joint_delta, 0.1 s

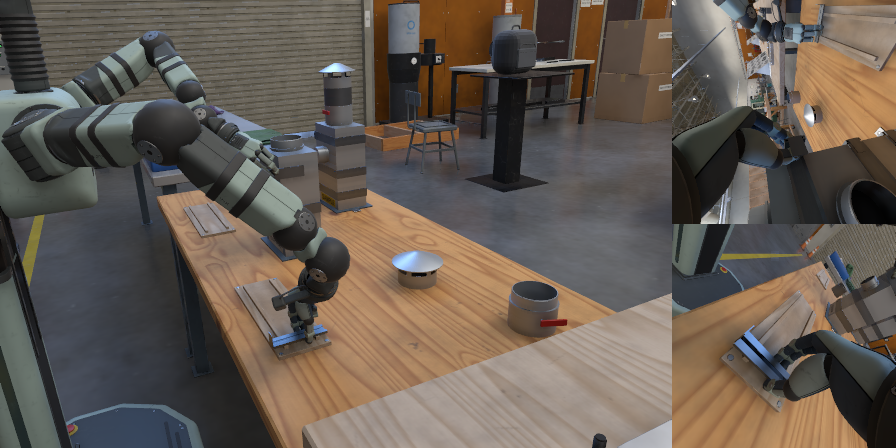R joints 111 55 10 70 4 -61 -137, 428 -437 23, 0 0 -100, -1 100 0, 23, tips 12 19 105, 20 54 106, 6 54 106, -8 34 55. L joints 121 17 59 117 20 31 -93, 503 -68 225, 69 -2 -73, -12 98 -14, 5, tips 12 -29 105, 19 -43 106, 5 -48 106, -8 -37 47. Torso joints 677. Base. Camera 167 -1201 521, 38 86 -34, 91 -42 -4

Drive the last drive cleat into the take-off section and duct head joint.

R501500499501501500500483t503523493i499490496m499493496r500500498 L514504514505519489515514t501507499i500485499m500493500r500501504 B500500500
